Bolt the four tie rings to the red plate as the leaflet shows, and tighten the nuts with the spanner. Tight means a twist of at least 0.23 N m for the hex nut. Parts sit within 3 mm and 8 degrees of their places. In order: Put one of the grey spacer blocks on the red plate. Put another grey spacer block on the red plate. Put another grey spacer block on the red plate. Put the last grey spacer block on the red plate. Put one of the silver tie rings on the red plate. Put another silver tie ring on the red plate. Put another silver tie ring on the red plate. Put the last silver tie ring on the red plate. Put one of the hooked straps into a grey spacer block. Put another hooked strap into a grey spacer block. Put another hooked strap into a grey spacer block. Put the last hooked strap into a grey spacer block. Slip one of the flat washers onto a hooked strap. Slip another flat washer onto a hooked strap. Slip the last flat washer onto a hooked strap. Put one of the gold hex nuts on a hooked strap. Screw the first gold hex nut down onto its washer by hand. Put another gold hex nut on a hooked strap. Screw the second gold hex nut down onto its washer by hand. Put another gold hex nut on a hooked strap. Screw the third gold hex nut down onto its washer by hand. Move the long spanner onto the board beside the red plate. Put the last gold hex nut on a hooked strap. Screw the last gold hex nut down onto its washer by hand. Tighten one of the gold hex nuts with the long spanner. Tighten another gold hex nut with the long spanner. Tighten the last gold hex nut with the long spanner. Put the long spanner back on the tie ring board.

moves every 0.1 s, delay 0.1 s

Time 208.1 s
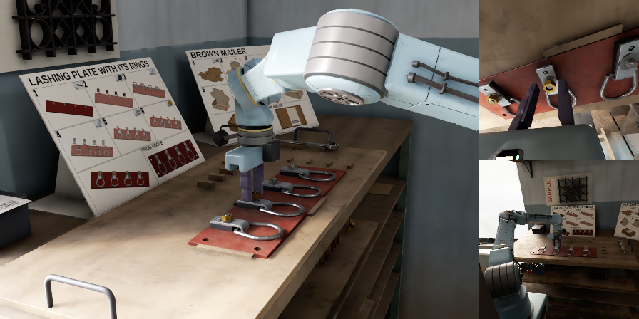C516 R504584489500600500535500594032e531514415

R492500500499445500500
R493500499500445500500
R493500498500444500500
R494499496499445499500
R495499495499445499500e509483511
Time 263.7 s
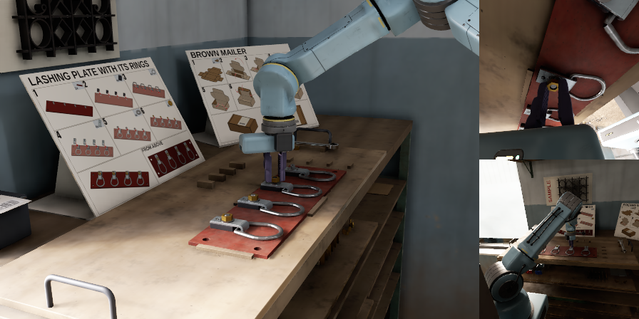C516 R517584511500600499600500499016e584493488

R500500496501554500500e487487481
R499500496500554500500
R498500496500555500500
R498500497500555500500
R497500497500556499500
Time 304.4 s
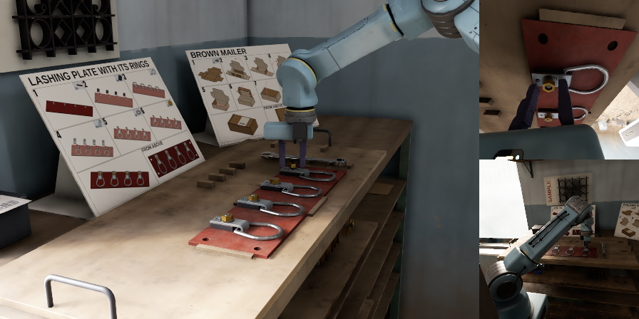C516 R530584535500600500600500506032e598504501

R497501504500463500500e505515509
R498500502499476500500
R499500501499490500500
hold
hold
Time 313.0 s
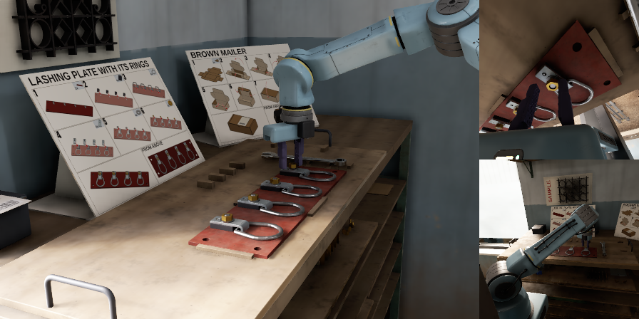C516 R529584537500600500586500551032e599508503

R499500500
R499500499500502500500
R500500498500513500500
R501500497500526500500
R501501496500539500500e492486490
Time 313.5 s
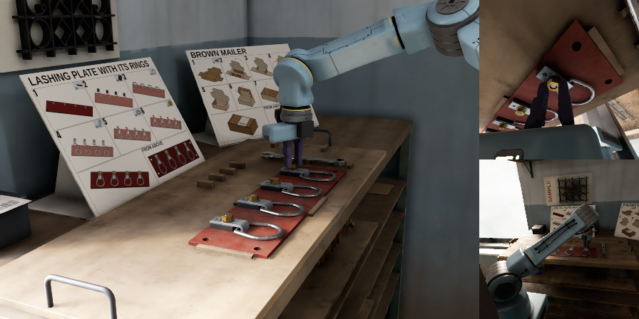C516 R529584536500600500592500540016e599507503

R501501495500548500500e482476481
R500501495500553500500e475473475
R500501495500555500500e472475472
R499501496500555500500e476482477
R498501496500554499500e483490484
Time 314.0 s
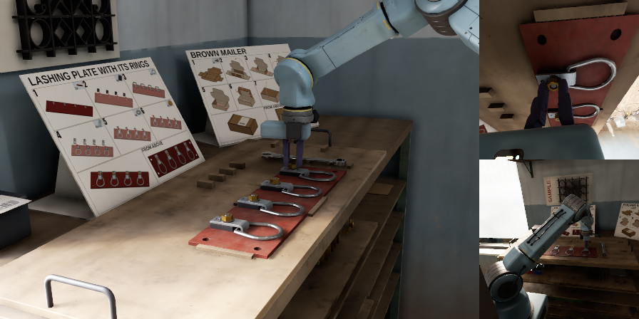C516 R529584534499600500587501450016e587495491

R498501497500554499500
R497501497500555500500
R497501498500556500500
R497501498500556499500
R497501499500555499500
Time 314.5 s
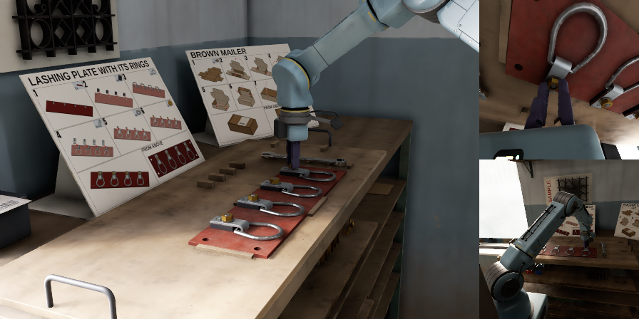C516 R527584533499600500503500400016e580493485

R497501500500557499500
R497501501500557499500
R497501501500556499500
R498501502500556500500
R499501502500556500500
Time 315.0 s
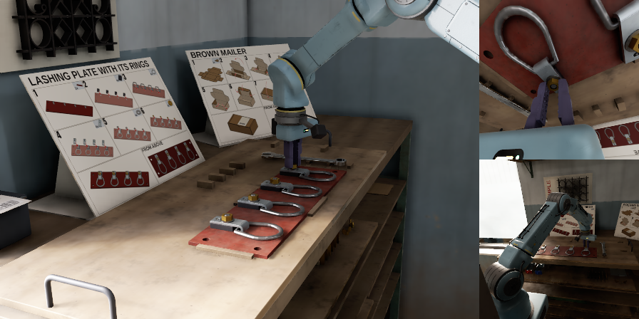C516 R525584534499600500415500447016e572494480

R500501503500556499500
R500501503500556499500
R501501503500556500500
R502501502501556500500
R503501502501555500500
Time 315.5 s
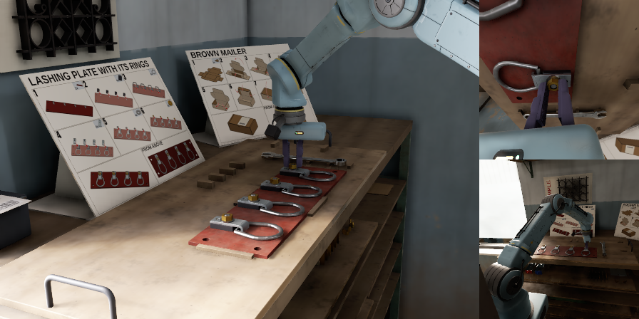C516 R525584536500600500412500547016e564496475

R503501502500555500500e490505493
R504501501500556500500
R504501500500556500500
R504501499500556500500
R504501499500555500500
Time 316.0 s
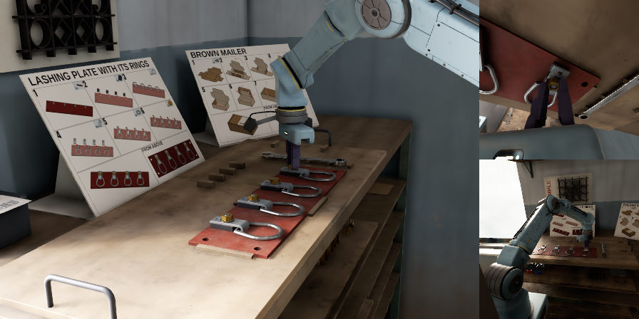C516 R527584538500600500495500600016e558499470

R504501498501556500500
R504501497501555500500
R503501497500547500500
R502501497500537500500
R502501498500521500500
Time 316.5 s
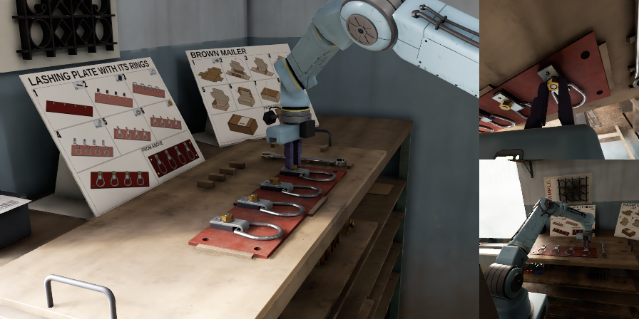C516 R528584537500600499579501562016e551503465

hold
R501501499500501499500
hold
hold
R501501499500500500516
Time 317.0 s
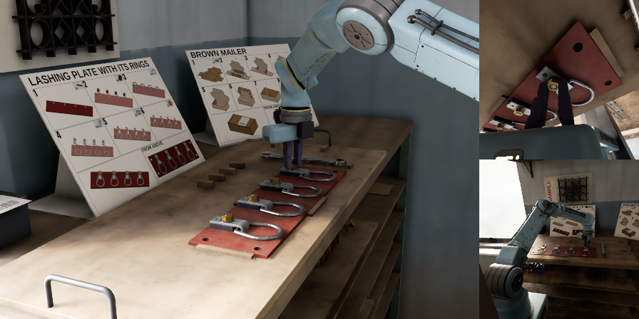C516 R528584537500600500586500551016e551503464

hold
hold
hold
hold
R502500502
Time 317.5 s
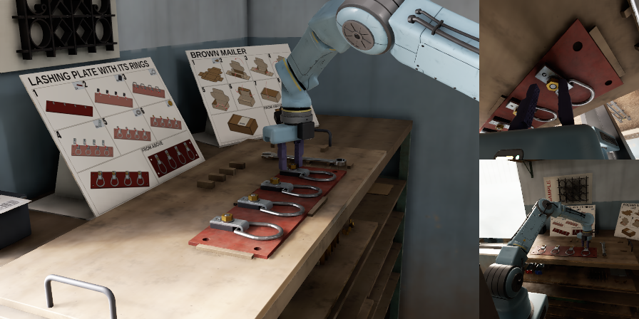C516 R529584536500600500586500551032e551503464

R504499504500499500500
R503500504500489500500
R499500503500476500500
R496500504500462500500
R495500504499452500500
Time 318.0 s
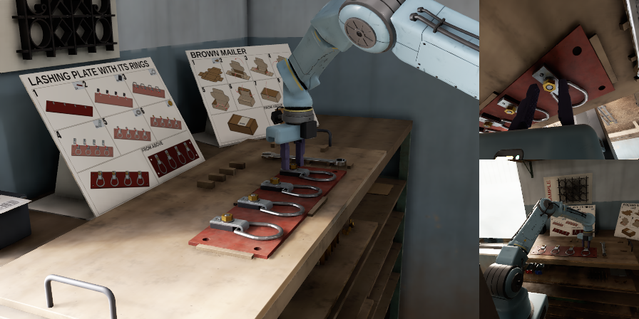C516 R529584538500600500571500570032e553502467

R494500503499446499500
R493500502500445500500
R493500500500445500500
R493500499499445500500
R493500497499445500500
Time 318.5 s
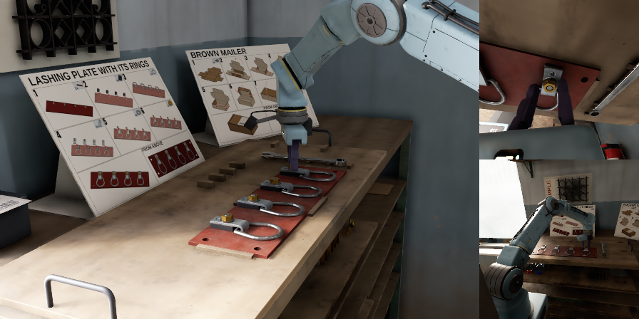C516 R526584539500600500478500598032e560500473

R495500497499445500500
R495499495500445500500
R496500494500445500500
R497500493500445499500
R499500493500445499500
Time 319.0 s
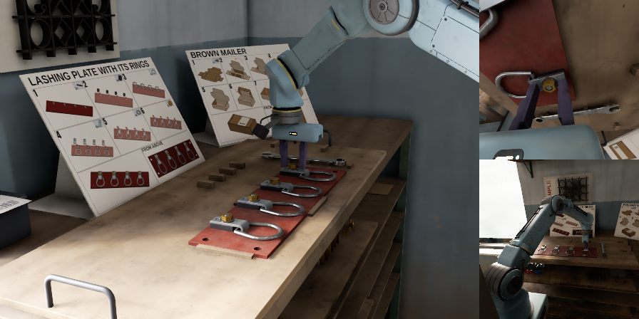C516 R523584537500600500405500531032e565497477

R500500492499445500500
R502500493499445500500
R504500494499444500500e517494511
R505500494500445500500e518494511
R506500496500445500500
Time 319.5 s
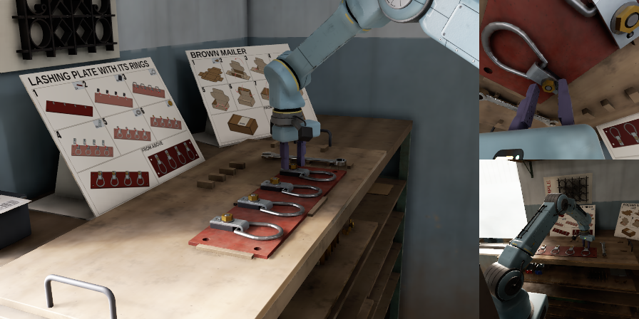C516 R524584533500600500419500441032e572494480

R506500496500445500500
R507500498499445500500
R507500500499445500500
R507500501500445500500
R507500502500445500500
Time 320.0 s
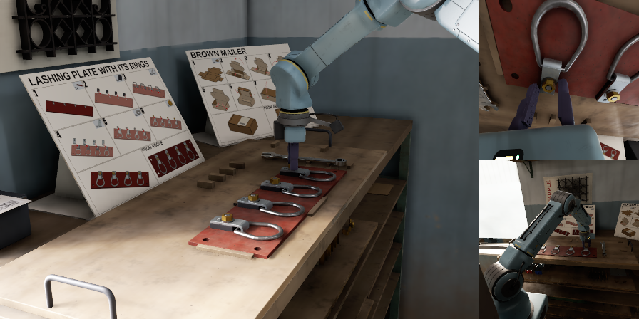C516 R527584532500600500520500402032e582493487

R506500504500446500500
R505501505499447500500
R504501505499447500500e517510516
R503501506500448500500e524517523
R500500507500447500500e526525527
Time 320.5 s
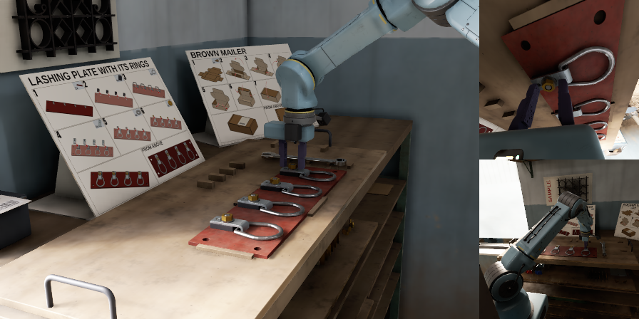C516 R530584534500600500594500465032e592497495

R497500506499447500500e522530526
R495500505500452500500e516529521
R497500504500462500500e508519512
R498500503500475500500
R499500501500489500500
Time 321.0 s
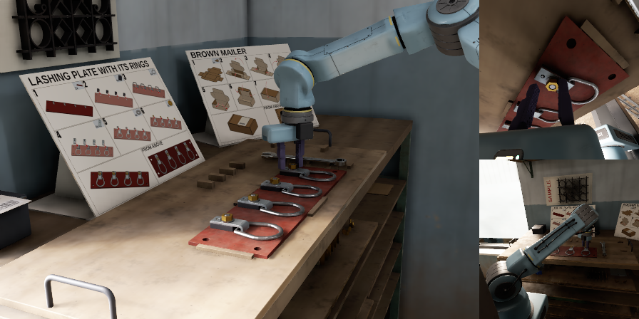C516 R529584537500600500588500547032e599509503

hold
hold
R499501499500500500484
R499501499500502500500
R499500498500513500500
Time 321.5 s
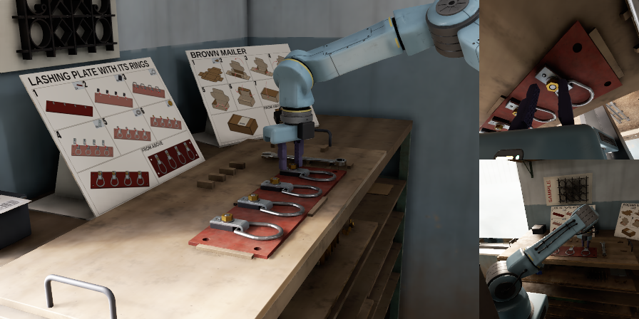C516 R529584537500600500586500551024e599509503

R500500498500526500500
R500500497500538500497e492486490
R500500496500547500500e483476481
R499500495500553500500e476472475
R499500495500555500496e472475473
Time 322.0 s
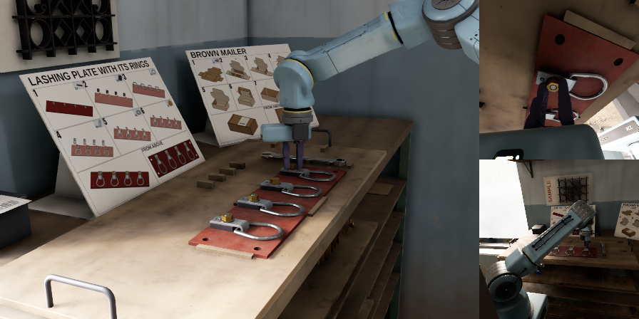C516 R529584535500600499599500490017e592500497

R498500496501554500508e476482477
R498500496501553500500
R497500497500553500500
R497500497500554500500
R496500498500555499500
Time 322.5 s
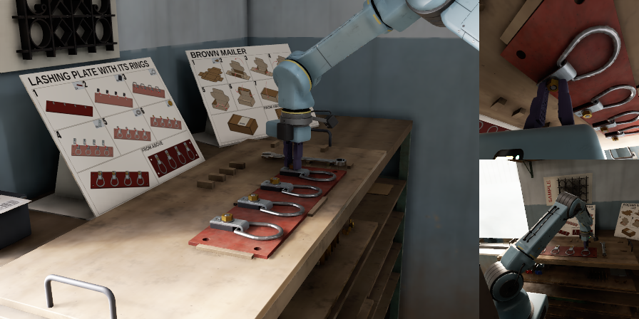C516 R528585534499600500544500410017e583494488

R496500499500555499500
R496500500500555500500
R496500500500554500500
R497500501500554500500
R497500501500555499500
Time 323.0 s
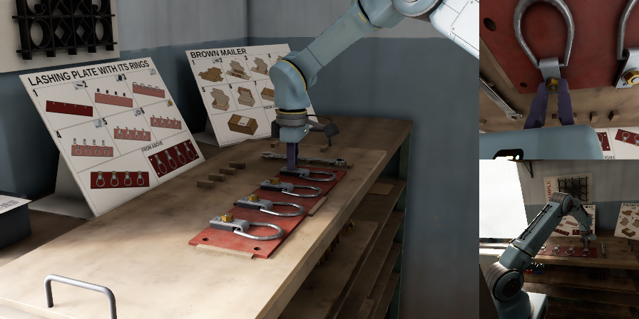C516 R526585534499600500446500416017e575494482

R498500502500555499500
R498500502500555500500
R499500502500555500500
R500500503500554500500
R500500502500555500500
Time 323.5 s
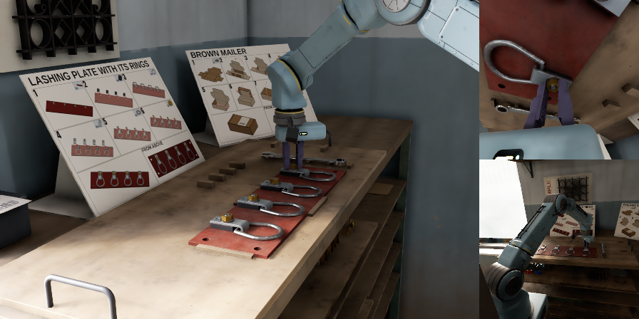C516 R525585536500600501400500504017e567496477

R501500502500555500500
R502500502500554500500
R502499501500555500500
R502499501500547500500e492504494
R501499500500536500500
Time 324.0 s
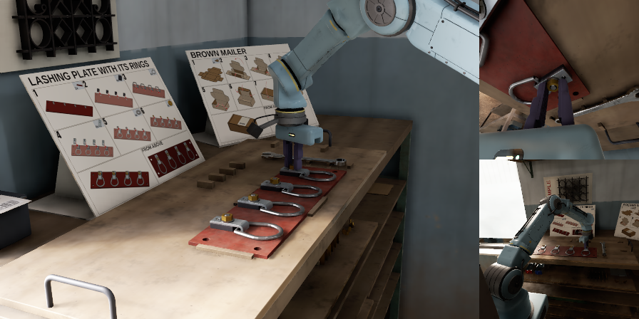C516 R526585537500600500451500587017e561498473

R501499500500527500500
R501499499500521500500
R500499499500517500500
R500499499500514500500
R500499499500508500500
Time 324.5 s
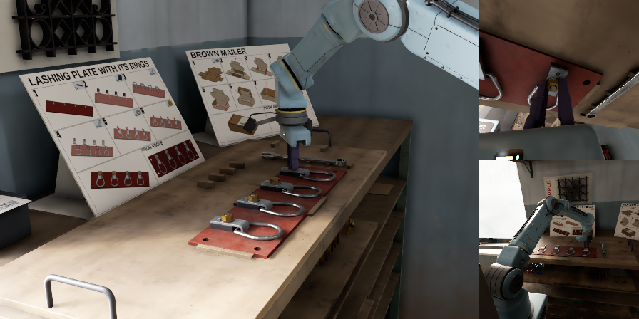C516 R526585538501600500492500600017e558500471

hold
hold
R500499499500500501510
R500499499500500501508
hold
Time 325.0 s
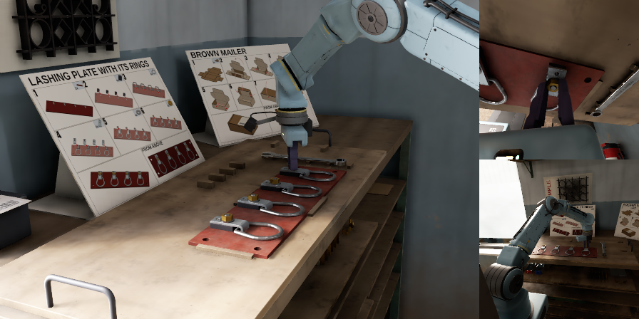C516 R527585538500600501498499600020e558499471

hold
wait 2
R500499500
R500497501499498499500
R501490502499495499500
R501485503500490499500
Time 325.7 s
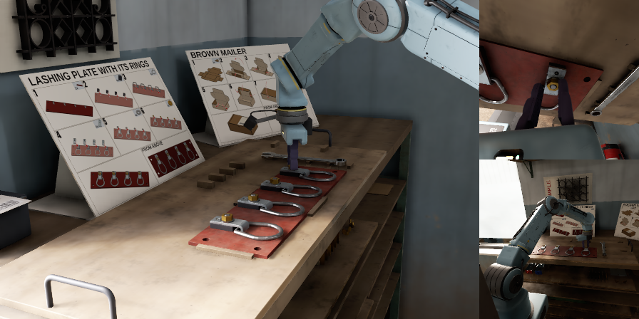C516 R526583538501600500496500600025e559499471

R502488505501477497500
R504495508501464496521
R505499510501458496500
R505499509502457496500
R505500507503458496500
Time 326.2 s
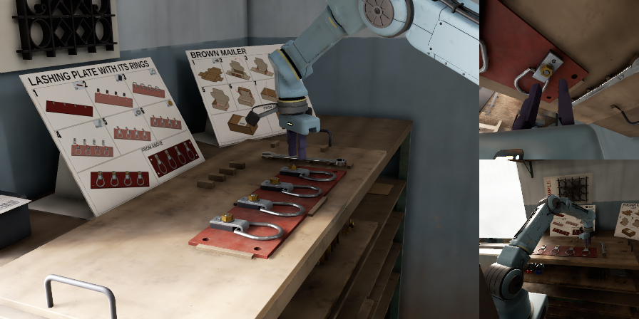C516 R528579542505600504443500582039e563497474

R506500507504458497500
R507500508504458497500
R507500507504458498500
R507500507504458499500
R508500506504458500500
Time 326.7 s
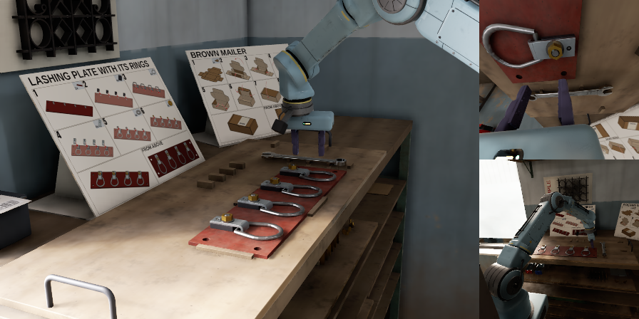C516 R532579545502599515401500517046e570492476

R508500506505457500500
R509500507505458501500
R509500507504458502500
R510500507503458503500
R510500507503459504500
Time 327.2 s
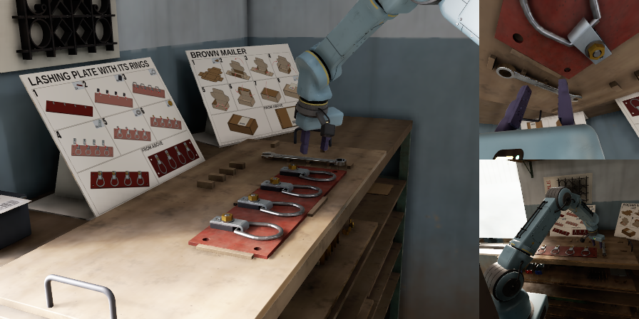C516 R537579549486597520419500441046e586487484

R510501507502462504500
R508505505502473503500
R504508503501487502500
R500506500500495501500
hold
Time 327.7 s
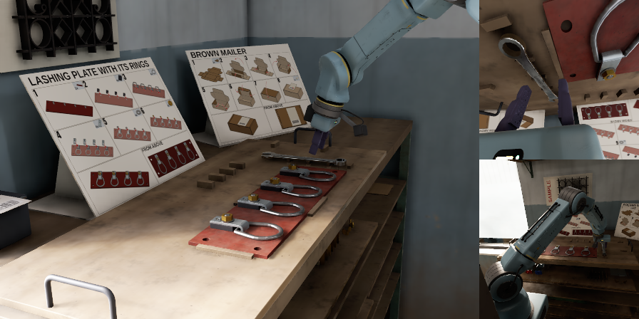C516 R540582551473595513456500410046e598490492

R500500500500500500500
hold
hold
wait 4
R503501506500500500482
R506502512
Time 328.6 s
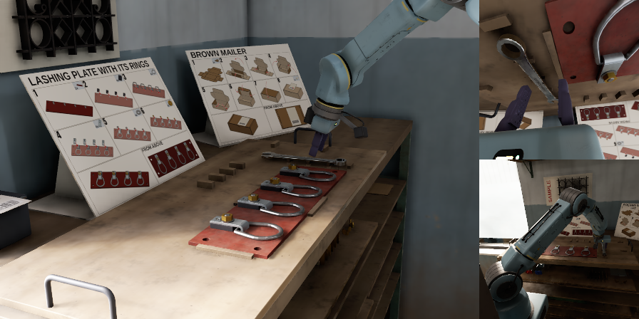C516 R540582552473595513457500410046e599490493

R507504514500501499500
R505506513
R503508509
R503509507
R501509503
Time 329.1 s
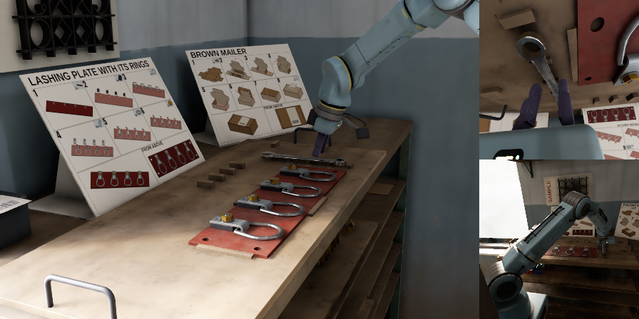C516 R543585558474596513456500410028e599495496

R500510501
R500508500
R500505500
R500503500
R500501500
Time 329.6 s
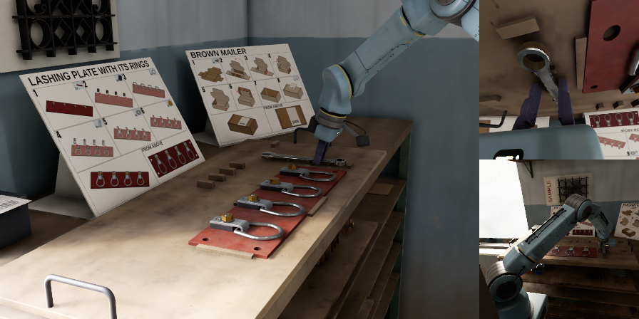C516 R544589559474596513456500410028e599497497

hold
R500500500500501500472
R500500500
hold
hold
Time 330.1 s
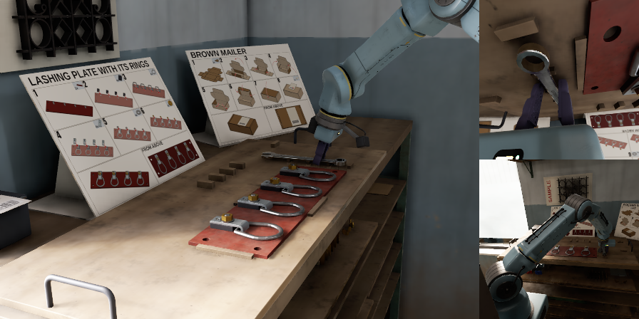C516 R544589559474596513455500411017e599497497

hold
hold
hold
hold
R501490499500499500500
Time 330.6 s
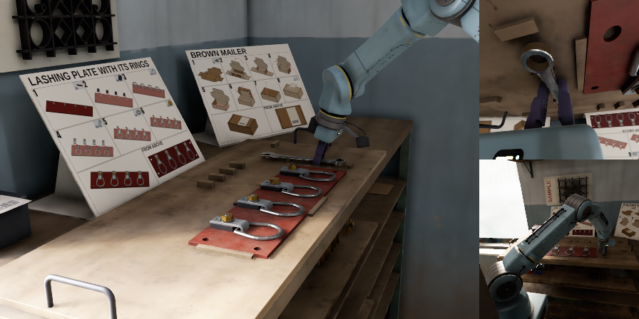C516 R544589559474596513455500411016e599497497

R504482497500498500500
R515480488500495500500e520480494
R528486478500492501500
R537492472500490501500
R538497469500489500500
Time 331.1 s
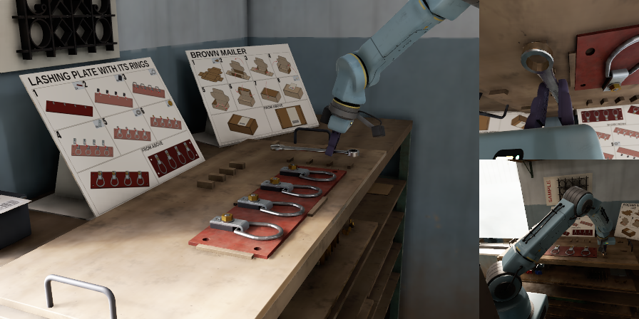C516 R554582550472595511465501406016e610486493

R536499471500489500500
R531499475499490500500
R522502483499493500500
R512504491
R505503496500499501500
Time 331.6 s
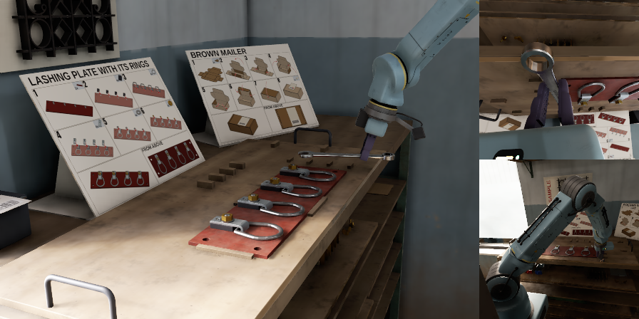C516 R568582539471596506479500402016e622480489

hold
hold
hold
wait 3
R501501493500499500500
R501503486500498500500
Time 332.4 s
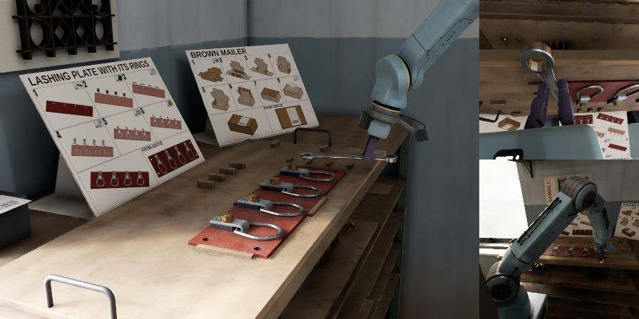C516 R568583538471595506480500402016e623479489

R500504483500498500500
R499503484499498500500
R496502487
R494501491
R492500495
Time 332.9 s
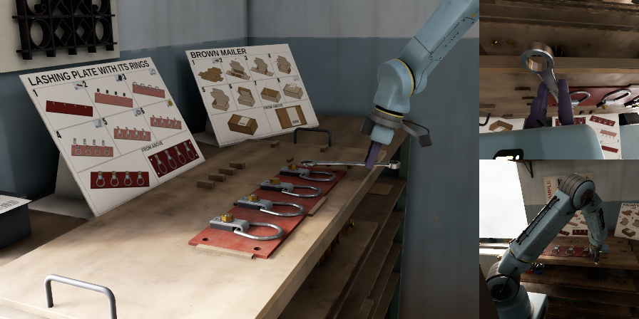C516 R567584530471596505483500401016e622477487

R492500497
R492500499
R494500500
R496499500
R498499499
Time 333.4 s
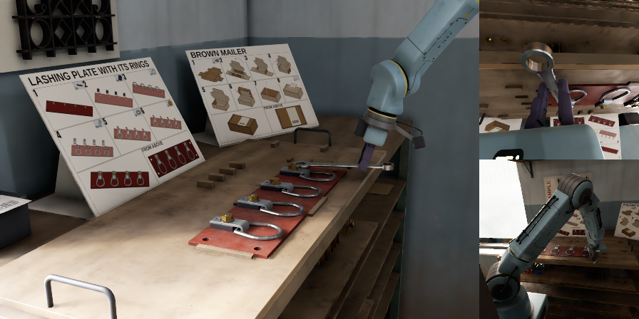C516 R563584529471596505482500402016e619478487

hold
hold
R498500500
R495500500
R493501500
R494500499500500500500
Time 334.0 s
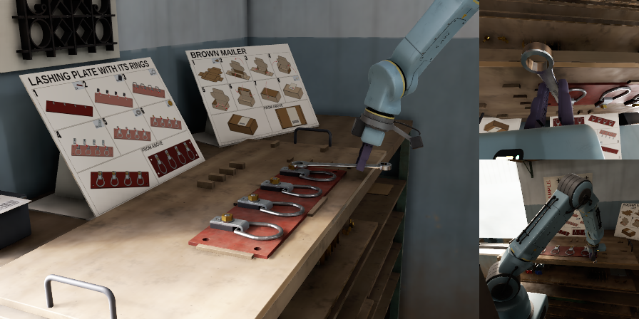C516 R561585529471596505483499401016e618478487

R495500495500504500500
R495499489500509500500
R494499484500514500500
R492499480500517500500
R489500479500519500500
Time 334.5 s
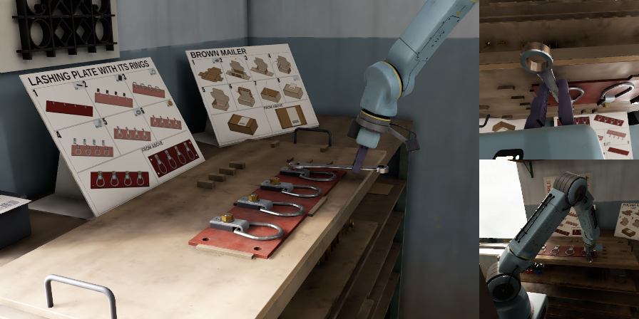C516 R559585524473596509467500406016e610474482

R487500478500520500500
R486500479500519500500
R485500482500517501500
R486500486500515501500
R488499489500512501500
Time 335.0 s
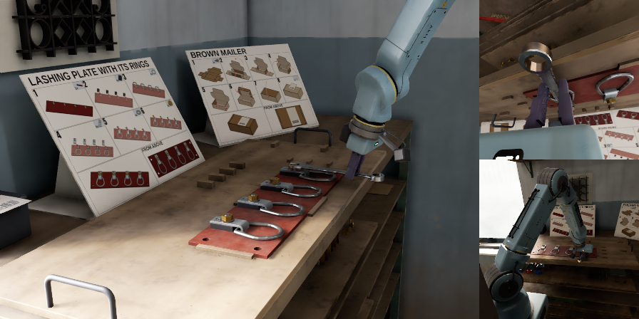C516 R553585514478596518436500423016e595469470

R491499493500507501500
R493500496500504501500
R495500498500502501500
hold
hold
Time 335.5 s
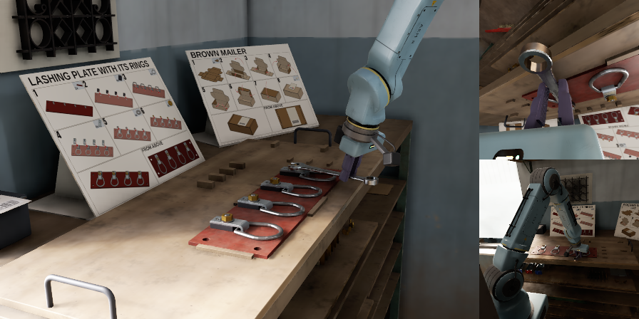C516 R551585512480596521429500430016e591468466

R500500503500496501500
R504500506500492501500
R506500505500493500500
R507500500
R508499496
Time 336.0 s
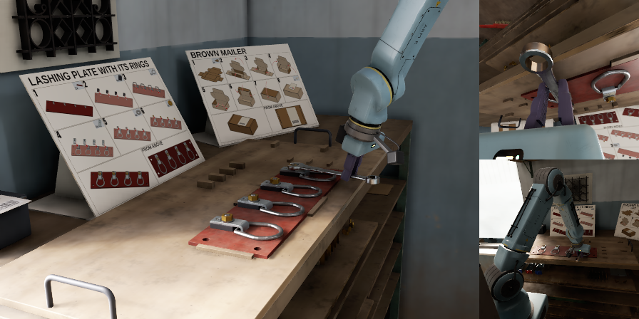C516 R552585513478596518434499425016e595469469

R511499495
R512499494
R511498494500498500500
R508494498501492500500
R504491503500484501500
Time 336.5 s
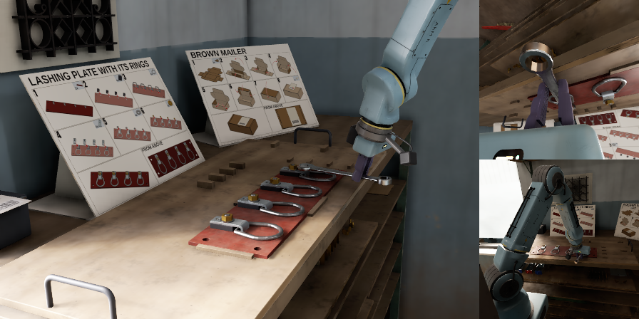C516 R558584510478596518436500423016e600466469

R499494507500474501500
R496499510500468500500
R494501510500472500500
R494501508500480501500
R496501504500489501500
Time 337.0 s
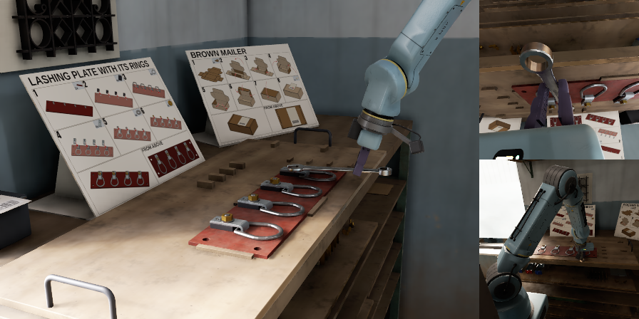C516 R557582514472596506479500402016e613472480

hold
hold
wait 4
R500499500
Re502501498
Re503503496
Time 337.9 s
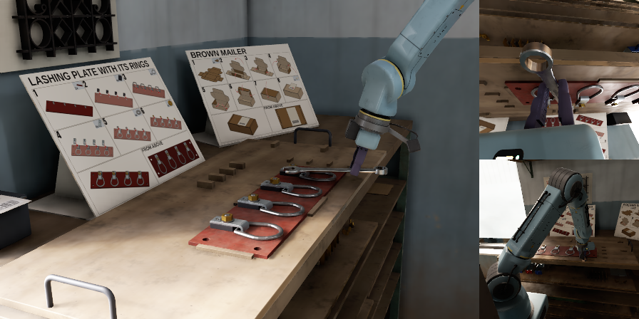C516 R556583515471596504485500401016e614472481

R500499500e504504495
Re505505493
Re505507492
Re506509491
Re506510490
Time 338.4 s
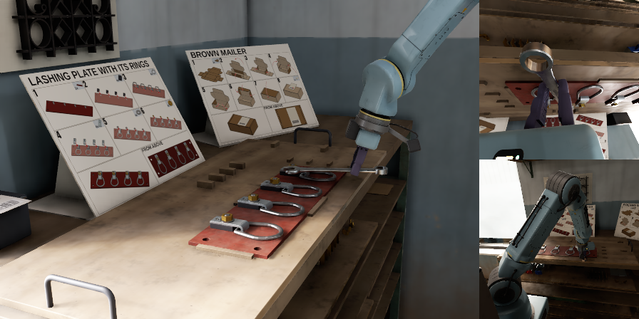C516 R556583515471596504485500401016e616476477

R500499501e506511489
Re507512489
Re506513489
Re506513489
Re505513490
